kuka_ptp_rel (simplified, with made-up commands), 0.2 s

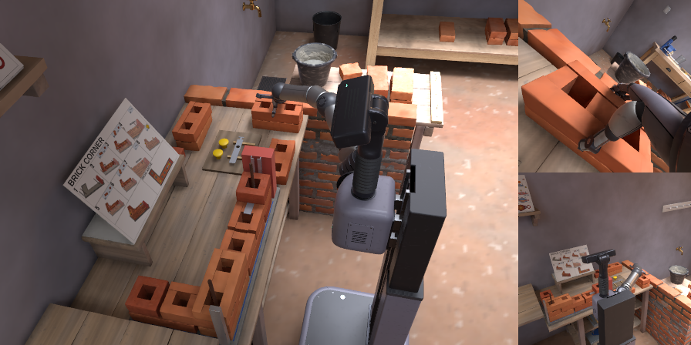R joints 120 63 15 47 -82 -42 81, 465 -682 93, 21 -1 -98, 0 -100 1, 81, tips 12 -10 102, 18 100 97, 3 99 99, -11 100 95. Torso joints 679. Base. Camera 73 856 1344, 21 -66 -72, -97 -24 -7

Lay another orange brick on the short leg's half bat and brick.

PTP_REL {A1 2.05, A2 0.18, A3 -0.81, A4 0.92, A5 -0.83, A6 -0.76, A7 0.20}
